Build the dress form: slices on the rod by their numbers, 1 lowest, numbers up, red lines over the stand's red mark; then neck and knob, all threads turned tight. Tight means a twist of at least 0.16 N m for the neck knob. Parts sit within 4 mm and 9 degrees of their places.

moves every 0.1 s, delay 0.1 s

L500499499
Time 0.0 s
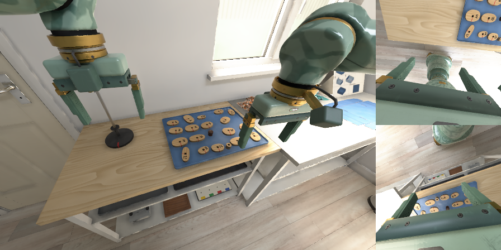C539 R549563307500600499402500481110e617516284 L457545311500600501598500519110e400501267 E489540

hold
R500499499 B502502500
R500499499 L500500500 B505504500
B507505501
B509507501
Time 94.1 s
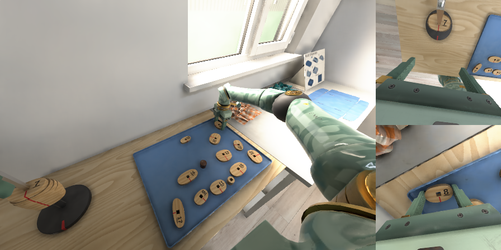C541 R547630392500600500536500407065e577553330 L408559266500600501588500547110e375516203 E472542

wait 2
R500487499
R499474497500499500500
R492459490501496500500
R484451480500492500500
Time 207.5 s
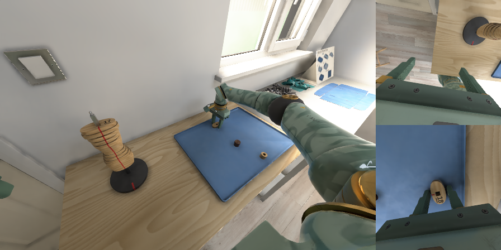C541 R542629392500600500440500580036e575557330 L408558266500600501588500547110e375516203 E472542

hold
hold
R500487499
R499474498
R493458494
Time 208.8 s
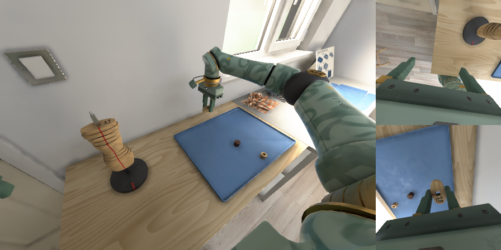C541 R522588377500600501442500581033e578538330 L408559266500600500588500547110e375516203 E472542

R455460465499501500500
R454461464
R453463464500501501500
R452465464
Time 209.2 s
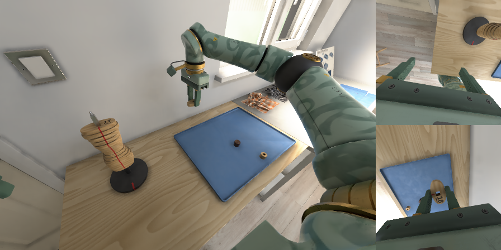C541 R503571362501600500443500582033e567529332 L408558266500600500588500547110e375516203 E472542

R453467464500501500500
R452469463
R451470462e454483492
R450472462499501501500e452485489
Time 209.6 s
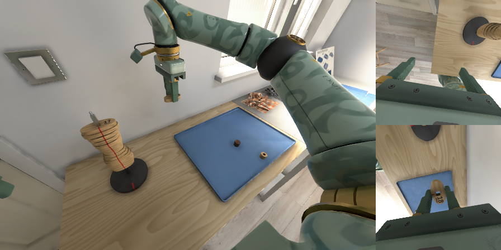C541 R483557347501600501444500583033e551520331 L408558266499600501588500547110e375516203 E472542

R449475462e450486485
R450479463
R452483465
R461488471
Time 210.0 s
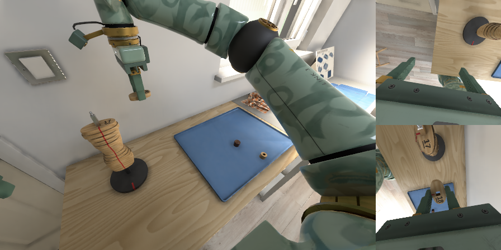C541 R462547332500600500445501583033e530514324 L408559266500600500588500547110e375516203 E472542

R471494478
R482498487
R489499493
R495499497
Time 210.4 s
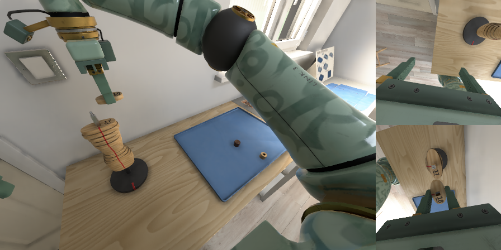C541 R449544322500600500445500583033e517511317 L408559266500600501588500547110e375516203 E472542

hold
hold
R501500500
hold
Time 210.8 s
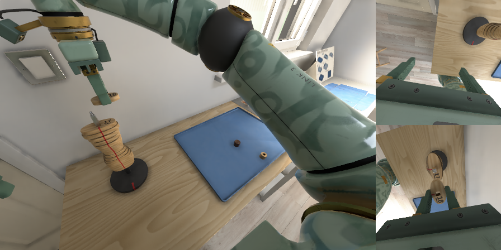C541 R447543321500600500445500583033e516511316 L408559266500600501588500547110e375516203 E472542

hold
hold
R491500494
R482500488
R477503484
